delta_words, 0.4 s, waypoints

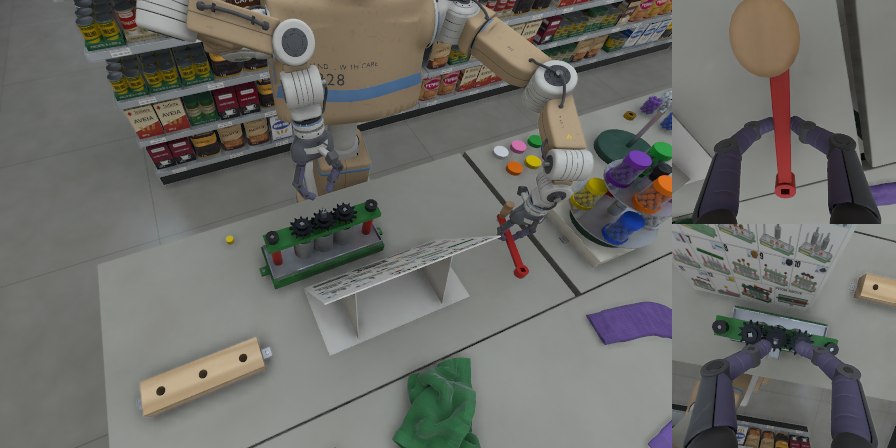R -14 629 492, 14 96 -23, -85 0 -53, 27, tips 0 -23 144, 0 21 145. L 540 879 532, 0 100 -1, 100 0 6, 12, tips 0 13 145, 0 -16 145. Base. Camera 944, 3 84 54, 100 -3 0

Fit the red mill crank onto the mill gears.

R right 0 open 9t500496502i500505502 L left 23 up 58 away 49 cw 23 close 12t500471482i500542471 B500500500
